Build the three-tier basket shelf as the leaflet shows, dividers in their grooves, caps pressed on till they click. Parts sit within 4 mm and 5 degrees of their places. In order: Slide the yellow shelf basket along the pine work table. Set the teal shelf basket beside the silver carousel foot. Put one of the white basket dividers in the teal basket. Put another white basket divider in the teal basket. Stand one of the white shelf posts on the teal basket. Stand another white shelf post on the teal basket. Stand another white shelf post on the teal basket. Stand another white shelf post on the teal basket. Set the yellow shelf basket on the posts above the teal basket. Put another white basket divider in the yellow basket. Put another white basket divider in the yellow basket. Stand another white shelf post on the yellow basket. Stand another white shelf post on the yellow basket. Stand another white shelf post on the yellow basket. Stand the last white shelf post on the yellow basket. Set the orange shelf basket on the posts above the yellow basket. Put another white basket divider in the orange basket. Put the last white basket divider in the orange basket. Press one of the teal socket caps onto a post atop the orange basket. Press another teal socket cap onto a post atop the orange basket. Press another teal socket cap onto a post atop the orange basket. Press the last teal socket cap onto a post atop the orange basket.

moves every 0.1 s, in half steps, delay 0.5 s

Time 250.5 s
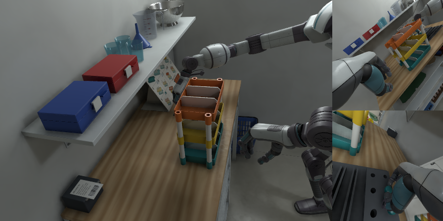C534 R497712587500600500426500433010t524535634i526578636m508554593e622648638 L554651401477597511575525439020t522462653i534422654m509422654e685601325

R500486500t501505499i501495499m500500496
R500478500m500500496
R500472500t500506498i501494498m500500496
R500474500m500500496
R500476500m500500496
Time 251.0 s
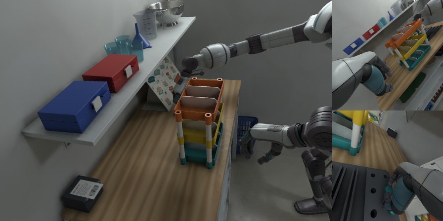C534 R497712587500600500426500433009t524536633i526577635m509554590e622648638 L553651401477597511575525439020t522462653i534422654m509422654e685601325

R500484500
Rm500501497
hold
hold
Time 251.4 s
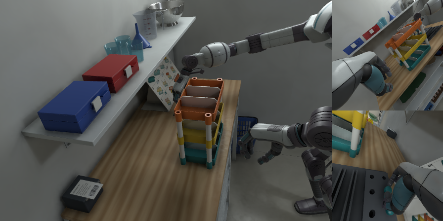C534 R497708587500600500426500433008t524536633i527576635m509553585e622647639 L554651401477597511575525439020t522462653i534422654m509422654e685601325

R500490500m500501498
R499478496
R498468480500502500500e494484504
R497464461502504501500
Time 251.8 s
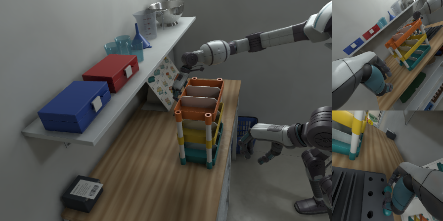C534 R497705587500600500426500433008t524536633i527576636m509554581e622646640 L554651401477597511575525439020t522462653i534422654m509422654e685601325

R494456439501504503500
R492448419501506503500
R491440408501506503500
R491436404501506503500
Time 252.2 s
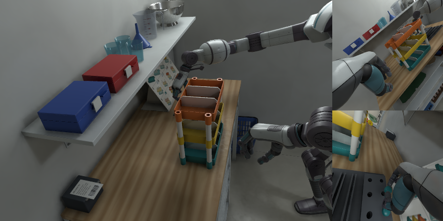C534 R497702585500600500425500434009t524536633i527576636m509555579e621645640 L553651401477597511575525439020t522462653i534422654m509422654e685601325

R489434403502506501500e457484466
R486434404500508500500e452482462
R486432404500506500500
R486436404502506501500
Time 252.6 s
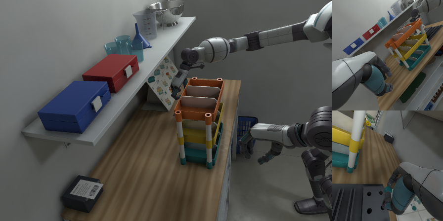C534 R495692571499600501423500437009t524536633i527576636m509555579e616643637 L554651401477597511575525439020t522462653i534422654m509422654e685601325

R484432404502506501500
R484432406502506501500
R483434408500506500500
R484434406500506500500e445470439
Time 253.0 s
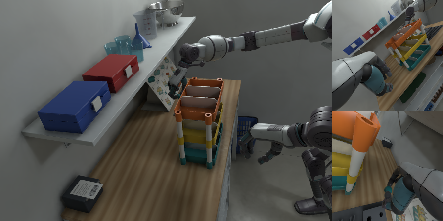C534 R493679552499600502420500440009t524536633i527576636m509555579e607640630 L554651401477597511576525439020t522462653i534422654m509422654e685601325

R486434404502506501500
R486432404502506501500
R491436404500508500500
R493440403500508500500
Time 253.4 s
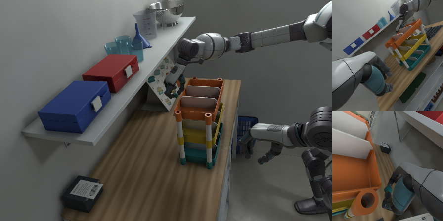C534 R489665533499600503417500444009t524536633i527576636m509555579e596637618 L554651401477597511575525439020t522462653i534422654m509422654e685601325

R499444398500508500500e458466424
R502446397500510500500e461464423
R507450394499510502500e465468423
R512458392497512501500e468474421
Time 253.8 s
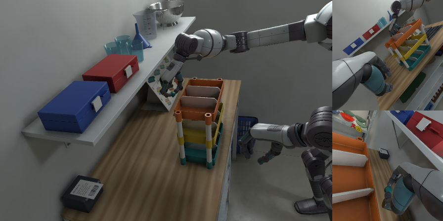C534 R486652514500600503415501448009t524536633i527576636m509555579e585631605 L554651401477597511576525439020t522462653i534422654m509422654e685601325

R516466391497512501500
R520472393497512501500
R522486404497510501500
R520498422497508501500
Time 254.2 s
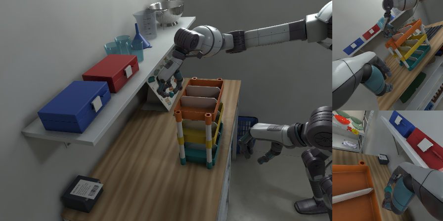C534 R487641493500600503412502453009t524536633i527576636m509555579e577624589 L554651401477597511576525439020t522462653i534422654m509422654e685601325

R513514450
R507520473499502502500
R503516492
hold
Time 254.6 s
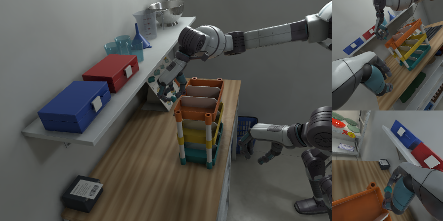C534 R490636472500600501408501461009t524536633i527576636m509555579e572621573 L554651401477597511576525439020t522462653i534422654m509422654e685601325

Rt501505499i501493497
hold
hold
R503508497499500497500e499496502
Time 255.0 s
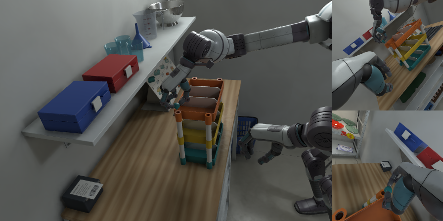C534 R492639465500600501407500463009t524536633i527576636m509555579e572622569 L553651401477597511575525439020t522462653i534422654m509422654e685601325

R505514498e501502503
R503518497
R501520498
R500520500
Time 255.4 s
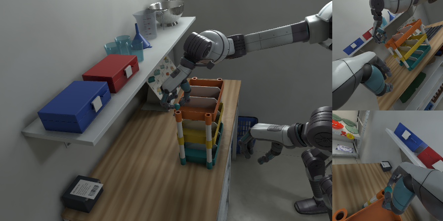C534 R492639465499600501407500463009t524536633i527576635m509555579e572623569 L554651401477597511575525439020t522462653i534422654m509422654e685601325

R500518500
R500512500
hold
hold
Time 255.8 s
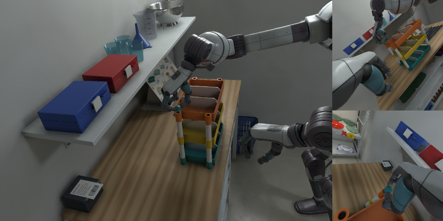C534 R493642464501600500407500463009t524536633i527576635m509555579e572624569 L554651401477597511575525439020t522462653i534422654m509422654e685601325

R502508501t501508498i502492496m500500501
R500514500t502514495i503486493m500500502
R500520500t502520492i504480489
R500524500t502520492m500501500
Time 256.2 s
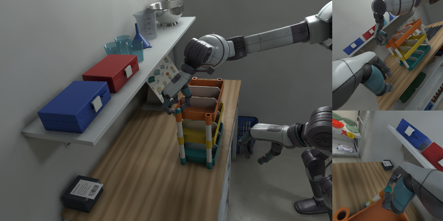C534 R493644464501600500407500463009t524536633i527576635m509555579e572625569 L554651401477597511575525439020t522462653i534422654m509422654e685601325

R500524500m500500499
R500522500t503521491
R500514500m500500499
R500506500
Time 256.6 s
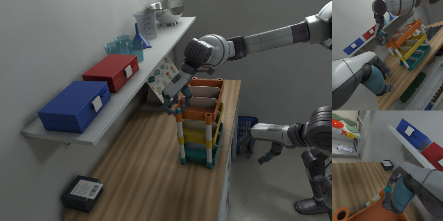C534 R493645464500600500407500463009t524536633i527576635m509555580e572626569 L554651401477597511575525439020t522462653i534422654m509422654e685601325

R498496499
R500490500
R500490500
hold
hold
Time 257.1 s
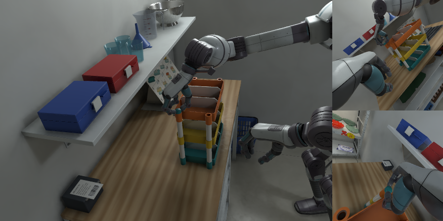C534 R493645464500600500407500463009t524537633i527576635m509556579e573626569 L554651401477597511575525439020t522462653i534422654m509422654e685601325

hold
R500498500
R500500500t501511496i502489495
R500506500t499500500i500499500
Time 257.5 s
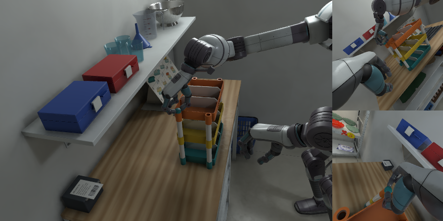C534 R493644464501600500407500463008t524537633i527576636m509556579e572625569 L553651401477597511575525439020t522462653i534422654m509422654e685601325

R500508500t500499500i500501500
R500506500t500499500
R500504500t500499500i500501500
Rt500498500
R500502500t500494501i499505499m500500501
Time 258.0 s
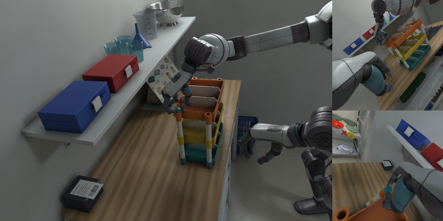C534 R493644464500600500407500463009t524537634i527576636m509556579e572625569 L553651401477597511575525439020t522462653i534422654m509422654e685601325

Rt501491501i499511499m500499506
Rt501494500i499509499m500498509
R500498500t500499499i499504500m500498509
R500496500t500503499m500500507
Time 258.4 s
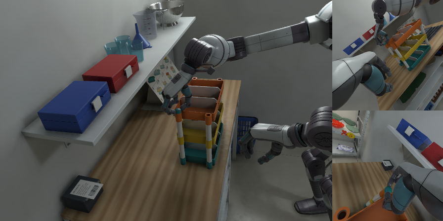C534 R493645464501600500407500463012t524535634i526578636m509556579e572626569 L554651401477597511575525439020t522462653i534422654m509422654e685601325

R500494500i500499500m500501505
R500486500
R500474500e494478498
R499460502
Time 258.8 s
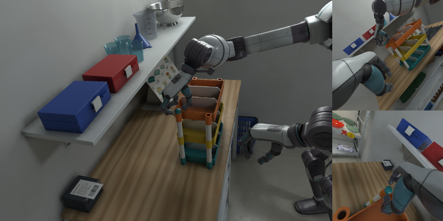C534 R493645464501600500407501463023t524527634i525588635m509554588e572626569 L554651401477597511575525439020t522462653i534422654m509422654e685601325

R501450504
R500460517
R500478536
R502502562503498499500
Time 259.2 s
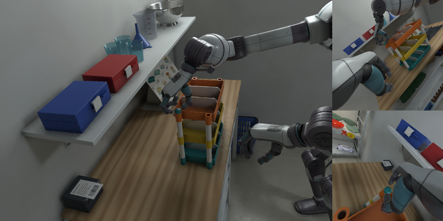C534 R493642464501600500407501463020t524530633i525587635m509555592e572624569 L553651401477597511575525439020t522462653i534422654m509422654e685601325

R502514585
R503516602503496499500e523512586
R503516613503496499500e527510594
R505512616503496497500
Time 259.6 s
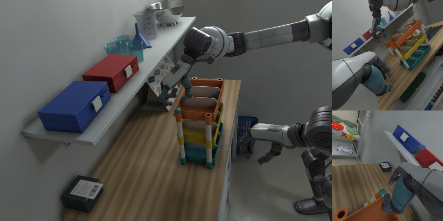C534 R493634468500600500407500463020t524530633i525587635m509555592e572620571 L554651401477597511575525439020t522462653i534422654m509422654e685601325

R507516616503496497500
R505512616
R505516616503496499500
R505520616e544506583
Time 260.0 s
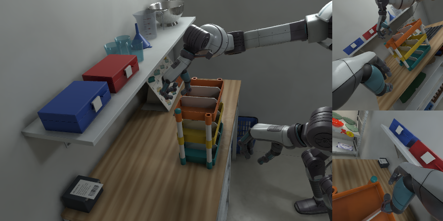C534 R494637487500600502408501460020t524530633i525587635m509555592e576622587 L553651401477597511575525439020t522462653i534422654m509422654e685601325

R505526614503498497500e547504579
R506534612e550510576
R505544608501498498500e554518571
R507554604e558522571
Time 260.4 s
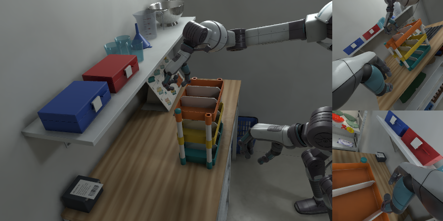C534 R495640510501600503409502458020t524530633i525587635m509555592e584626604 L554651401477597511575525439020t522462653i534422654m509422654e685601325

R505560601
R507568597498502499500
R506570593
R507574591497504501500
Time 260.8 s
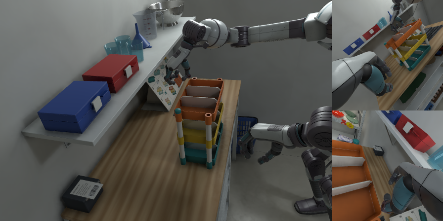C534 R496646533501600505410503457020t524530633i525587635m509555592e594628620 L554651401477597511575525439020t522462653i534422654m509422654e685601325

R507576589
R507578589498504499500e558512547
R507576589
R507576591497502501500
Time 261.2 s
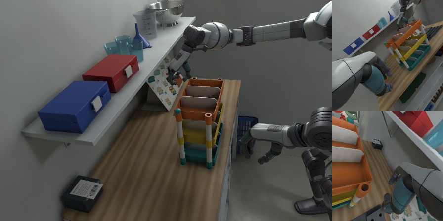C534 R498659552501600504410503458020t524530633i525587635m509555592e606633632 L554651401477597511575525439020t522462653i534422654m509422654e685601325

R507576589497502501500
R507576591497504501500
R505574590
R505572584497504501500
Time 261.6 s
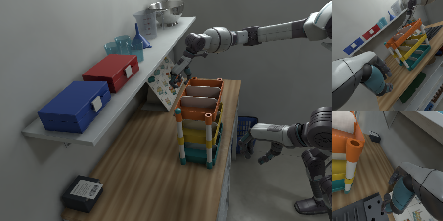C534 R499674570501600503409502459020t524530633i525587635m509555592e617636641 L554651401477597511575525439020t522462653i534422654m509422654e685601325

R505566572
R504556550
R502542530e511500506
R500526513e504500501
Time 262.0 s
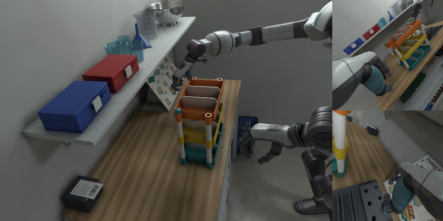C534 R501689588501600501408501461020t524530633i525587635m509555592e627639647 L554651401477597511575525439020t522462653i534422654m509422654e685601325

hold
R501504498
hold
hold
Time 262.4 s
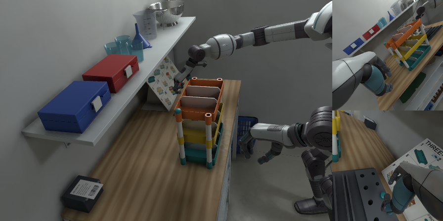C534 R502701599500600500407500462020t524530633i525587635m509555592e632640649 L554651401477597511575525439020t522462653i534422654m509422654e685601325

R499512502
R497524501
R498536499
R498536499i500498500
R500536500t500503500i501495500
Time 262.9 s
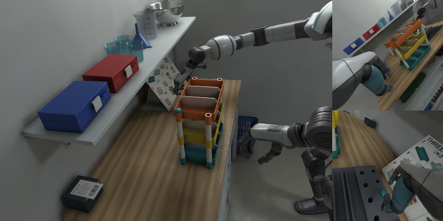C534 R502702600500600500407500462020t524530633i525587635m509555592e632640649 L554651401477597511575525439020t522462653i534422654m509422654e685601325

R500528500t500504500i501495500
R500518500t500504500i501495500
Ri500495500
Rt500502500i500495500
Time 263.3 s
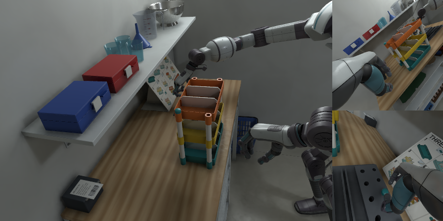C534 R501707600500600500407500462020t524530633i525587635m509555592e632643648 L554651401477597511575525439020t522462653i534422654m509422654e685601325

R502500501t500502500i501495500
Rt500498500i500499500
Rt500500499i500498499m500500499
Rt500503498i500497498m500500496
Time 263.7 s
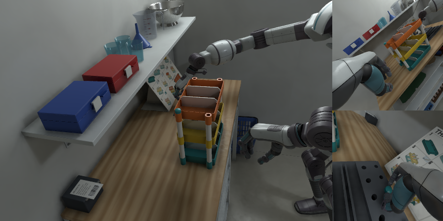C534 R501712600500600500407500462013t524534633i526581635m509555592e632644647 L554651401477597511575525439020t522462653i534422654m509422654e685601325

R500500500t500505498i501495497
R500492500m500500496
R500482500t500504499i501494498m500500496
R500474500m500500496
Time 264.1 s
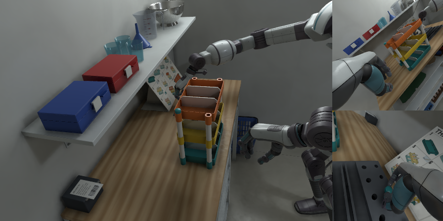C534 R501712600500600500407500462011t524534633i526578636m509555592e632644647 L554651401477597511575525439020t522462653i534422654m509422654e685601325

R500472500t500504499m500500496
R500474500m500500496
R500480500m500500496
R500490500
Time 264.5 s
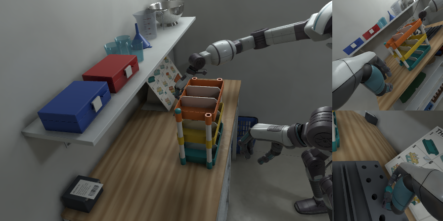C534 R501711600500600500407500462009t524536633i526577635m509555588e632644647 L553651401477597511575525439020t522462653i534422654m509422654e685601325

Rm500501497
hold
hold
R499488497
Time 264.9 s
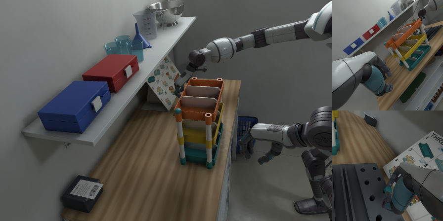C534 R502706600500600500407500462009t524536633i526576635m509555582e632642648 L554651401477597511575525439020t522462653i534422654m509422654e685601325

R500476494
R498462480
R498456463e484486497
R495444439501500498500
